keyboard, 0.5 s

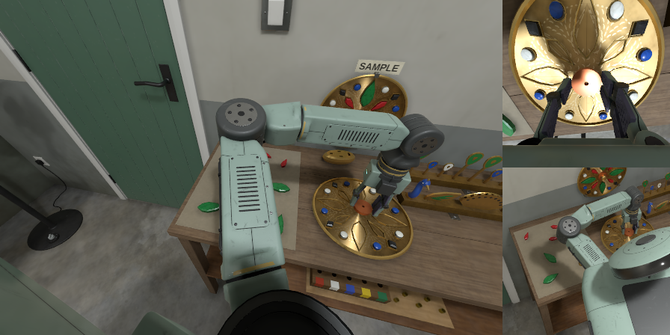R 341 474 330, 0 100 0, 93 0 -38, 50. Base. Camera 1306, 0 70 72, 100 0 0

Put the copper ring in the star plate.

> f7 x9
